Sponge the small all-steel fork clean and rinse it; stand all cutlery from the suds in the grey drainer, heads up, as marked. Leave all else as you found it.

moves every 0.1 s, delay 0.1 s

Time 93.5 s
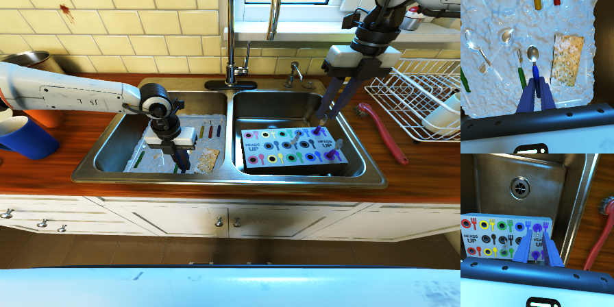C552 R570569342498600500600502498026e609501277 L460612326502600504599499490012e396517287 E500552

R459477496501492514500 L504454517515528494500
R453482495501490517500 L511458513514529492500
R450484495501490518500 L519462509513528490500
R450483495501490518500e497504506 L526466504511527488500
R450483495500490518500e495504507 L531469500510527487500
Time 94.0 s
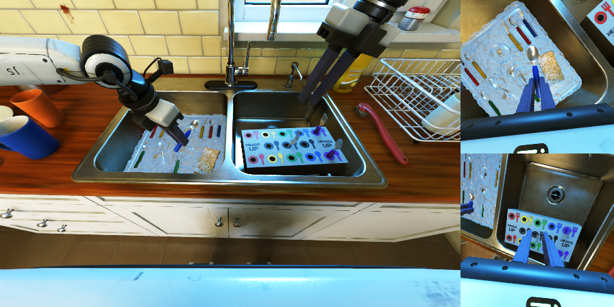C552 R545557339469595499594531515026e608502278 L466588333525594525580495440012e385514277 E500552

R451482494501490518500e495507508 L532469498510527487500
R452482494501490518500e495510509 L532469498511527486500
R451481494501490519500e493510511 L533469497510528486500
R451481494501490519500e492511512 L532469497510528486500
R454485494501491517500e491512513 L529471497510525487500
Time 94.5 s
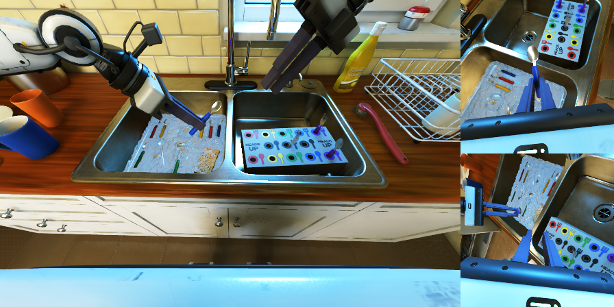C552 R517547336439579491573560533026e604507284 L484570332559578519536495407012e383520276 E500552

R463500494500495510500e491510511 L517482498506515492500
R473516495e493508508 L506494499502505497500
R477523496500500501500e494507507
R479522496
R487514497 L499501500
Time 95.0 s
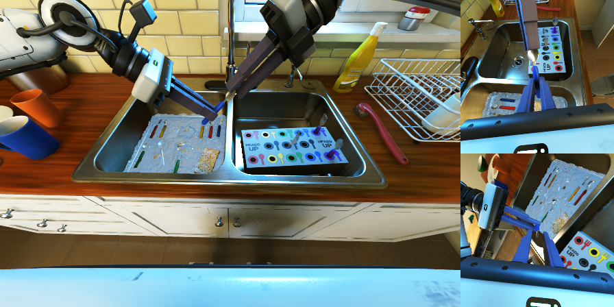C552 R498553332431571487563568538026e599512289 L490564331570570513518500402012e383522277 E500552

hold
hold
hold
hold
R500500500500500500474
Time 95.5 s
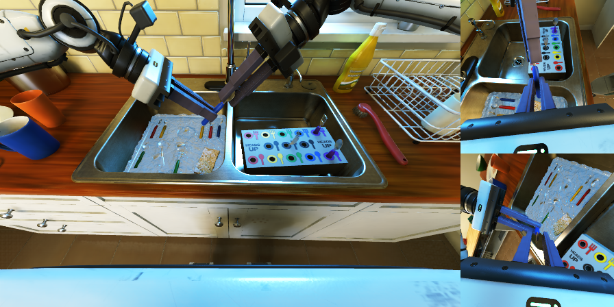C552 R498554332431571487563568538026e599512290 L490564331570570513518500402012e383522277 E500552

hold
hold
hold
hold
hold
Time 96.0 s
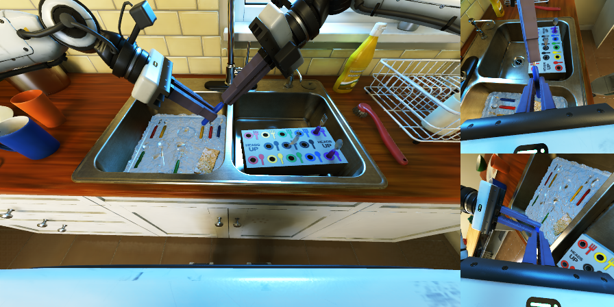C552 R498554332430571487563568538004e599512289 L490564331570570513518500402012e383523277 E500552

hold
hold
hold
hold
hold
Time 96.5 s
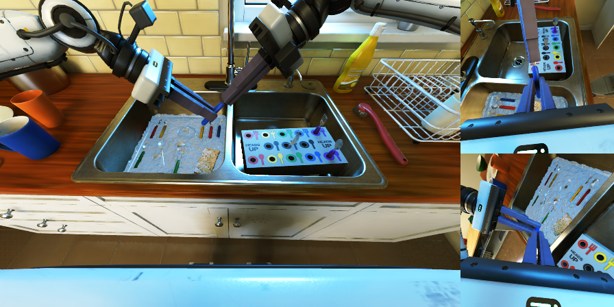C552 R498554332430571487563568538004e599512290 L490564331570570513518500402012e383523277 E500552

hold
L500500500500500500528
hold
hold
hold
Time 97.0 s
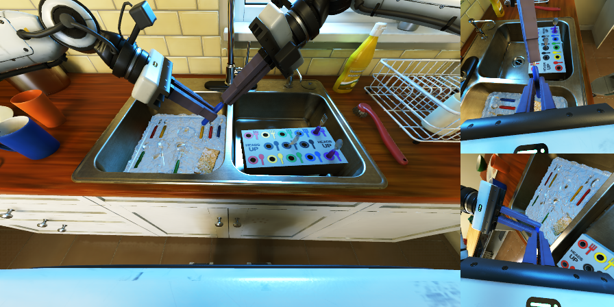C552 R498554332430571487563568538004e599512289 L490564331570570513518500402013e383523277 E500552

hold
hold
hold
R513498497500503495500 L487496501498497502500
R531496493500507488500 L469491502494491504500
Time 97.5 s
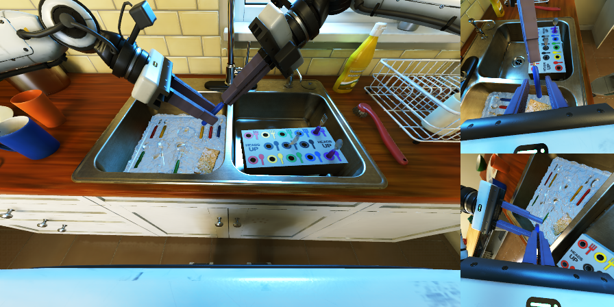C552 R498554332431572487564568537004e600511288 L489564331570571513518499402040e382522276 E500552

R541494489499508485500 L462500505490483507500
R543495489499509484500e512477479 L464518511486477509500
R543496490499509483500e509477479 L466529515484474511500
R543495489498509483500e508481481 L465531514483473512500
R543494488498509484500e506483482 L465529513484472511500
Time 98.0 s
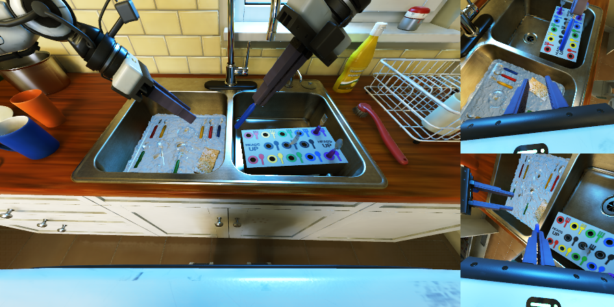C552 R521551327453588497586546524004e608499277 L469571336551584518556483419040e381518273 E500552

R543494489499508484500e506485483 L465529513484472511500
R543494489499508483500e504486484 L465529513483472511500
R544494488498509483500e503487485 L466529512484473512500
R544495488498509483500e503489486 L466529511484473512500
R543496488498509484500e503491487 L467528511484473511500
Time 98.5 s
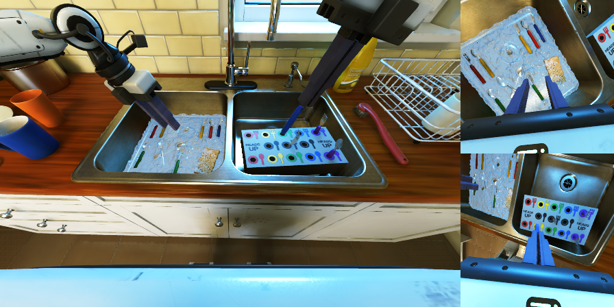C552 R545548320482598500598518507004e611492267 L450587343524597508592480466040e388516280 E500552

R535509490499507487500e505497491 L467529510484473511500
R523525494499504491500e506504496 L467529510484473511500
R512536497499502495500 L473533507486477510500
R504539499500501498500 L481540502490483508500
R500528500 L489531500495490505500
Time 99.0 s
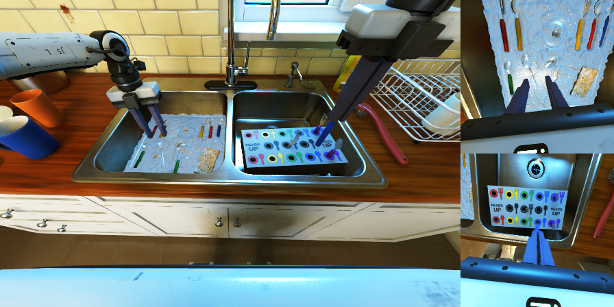C552 R559559316500600500600500497004e614495265 L433604348506599486598496517040e400523291 E500552

R499511500 L496513500499496502500
hold
hold
hold
hold
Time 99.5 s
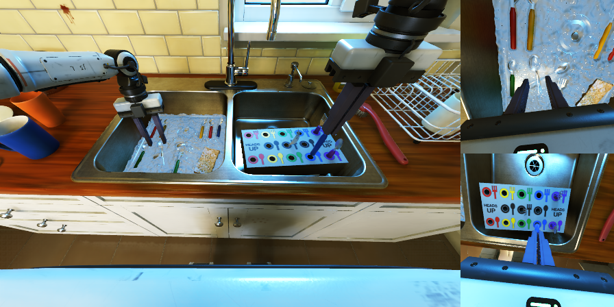C552 R559564316500600500600500497004e615496266 L431610348504599483597500524040e401524292 E500552

hold
hold
hold
hold
hold
